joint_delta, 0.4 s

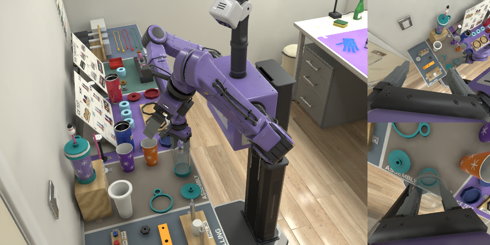R joints 125 15 57 129 89 62 44, 300 -21 949, 0 0 -100, 62 -79 0, 55. L joints 153 59 78 69 62 148 -80, 438 391 1440, 39 -33 -86, -67 -74 -2, 94. Torso joints 786. Base. Camera 547 1139 2019, -18 -77 -62, -96 27 -6

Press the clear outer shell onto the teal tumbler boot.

R527524527504533535458512 L501501500502500501501500 B500500500
